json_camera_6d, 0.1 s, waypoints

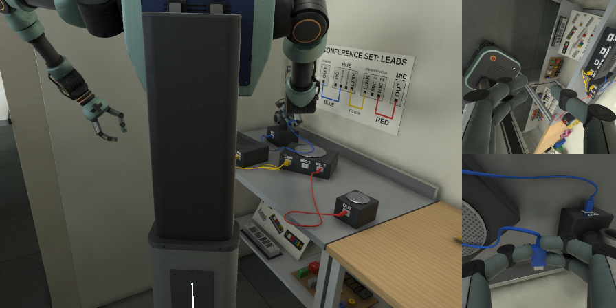R 264 -133 1516, 5 78 63, -47 -54 70, 9, tips 0 -15 130, 12 9 128, -12 13 130. L -411 -76 1258, 55 72 42, 66 -68 32, 30, tips 0 24 146, 12 -23 147, -12 -23 147. Base. Camera 608, 3 -92 -39
{"right": {"position": [0.264, -0.133, 1.516], "rotation": [-0.881, 0.327, -0.341, -0.470, -0.536, 0.701], "gripper": 0.009, "thumb": [0.000, -0.015, 0.130], "index": [0.012, 0.009, 0.128], "middle": [-0.012, 0.013, 0.130]}, "left": {"position": [-0.411, -0.076, 1.258], "rotation": [-0.522, -0.098, 0.848, 0.655, -0.682, 0.324], "gripper": 0.030, "thumb": [0.000, 0.024, 0.146], "index": [0.012, -0.023, 0.147], "middle": [-0.012, -0.023, 0.147]}, "base": [0.000, 0.000, 0.000]}

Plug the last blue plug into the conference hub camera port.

{"right": {"position": [0.194, -0.124, 1.488], "rotation": [-0.885, 0.292, -0.364, -0.465, -0.506, 0.726], "gripper": 0.000, "thumb": [0.000, 0.000, 0.120], "index": [0.012, 0.001, 0.124], "middle": [-0.012, 0.002, 0.124]}, "left": {"position": [-0.411, -0.076, 1.258], "rotation": [-0.522, -0.101, 0.847, 0.656, -0.682, 0.324], "gripper": 0.029, "thumb": [0.000, 0.024, 0.146], "index": [0.012, -0.023, 0.147], "middle": [-0.012, -0.023, 0.147]}, "base": [0.000, 0.000, 0.000]}
